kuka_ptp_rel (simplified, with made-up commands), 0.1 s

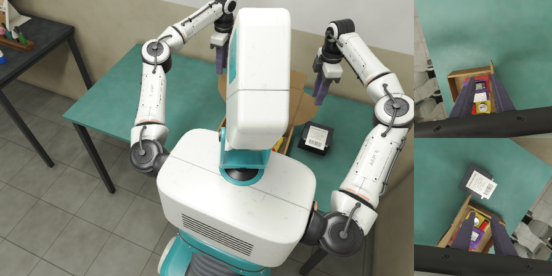R joints 117 12 -107 54 -65 98 -73, 570 -121 313, 1 -4 -100, -93 -38 1, 34. L joints 113 27 -102 51 107 -102 -64, 586 258 310, -1 0 -100, 100 2 -1, 33. Torso joints 367. Base. Camera -290 -77 1018, 58 26 -77, 42 -91 1

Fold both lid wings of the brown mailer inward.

R: PTP_REL {A1 -1.05, A2 -1.99, A3 -0.32, A4 -4.96, A5 0.07, A6 0.63, A7 0.97}
L: PTP_REL {A1 -0.67, A2 -1.58, A3 0.06, A4 -3.10, A5 -0.37, A6 -0.08, A7 -1.50}
